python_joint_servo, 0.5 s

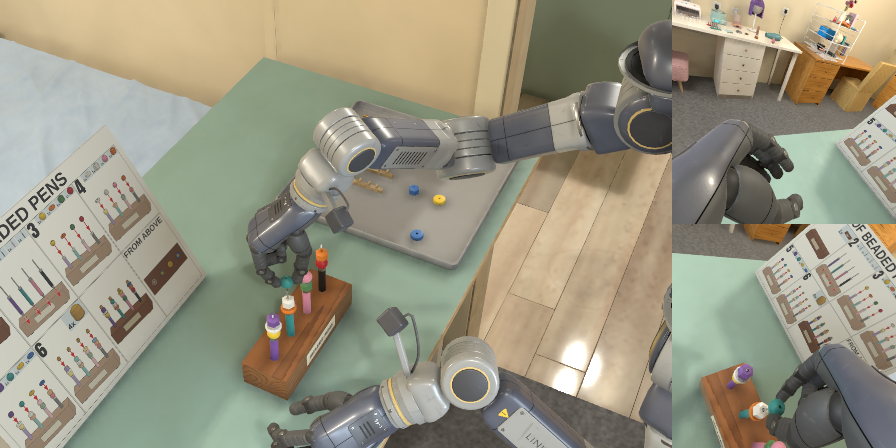R joints 13 61 -50 83 36 -92 30, 568 -39 165, -12 1 -99, 96 25 -11, 5, tips 16 32 125, 16 60 126, 7 44 67, -10 41 60, -22 41 55. L joints 56 11 -71 120 -23 -70 100, 527 191 160, 73 -37 -57, -45 -89 0, 25, tips 15 -27 124, 21 -66 125, 4 -67 125, -12 -67 122, -27 -69 109. Torso joints 628. Base. Camera 393 808 1111, 9 -71 -70, -99 -12 0
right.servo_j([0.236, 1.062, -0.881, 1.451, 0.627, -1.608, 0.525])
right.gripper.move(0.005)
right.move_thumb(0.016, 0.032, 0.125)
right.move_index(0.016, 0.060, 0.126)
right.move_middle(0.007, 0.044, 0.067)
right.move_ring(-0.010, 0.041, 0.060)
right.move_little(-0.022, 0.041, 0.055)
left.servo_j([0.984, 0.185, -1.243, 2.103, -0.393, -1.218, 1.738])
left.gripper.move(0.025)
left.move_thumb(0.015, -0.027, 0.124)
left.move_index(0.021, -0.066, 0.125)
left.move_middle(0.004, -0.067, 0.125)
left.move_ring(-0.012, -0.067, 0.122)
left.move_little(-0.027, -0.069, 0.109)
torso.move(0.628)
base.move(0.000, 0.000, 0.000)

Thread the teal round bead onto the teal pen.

right.servo_j([0.240, 1.011, -0.903, 1.451, 0.594, -1.567, 0.525])
right.gripper.move(0.000)
right.move_thumb(0.016, 0.038, 0.123)
right.move_index(0.017, 0.054, 0.123)
right.move_little(-0.021, 0.040, 0.055)
left.servo_j([0.985, 0.185, -1.243, 2.104, -0.394, -1.218, 1.737])
left.move_index(0.021, -0.067, 0.125)
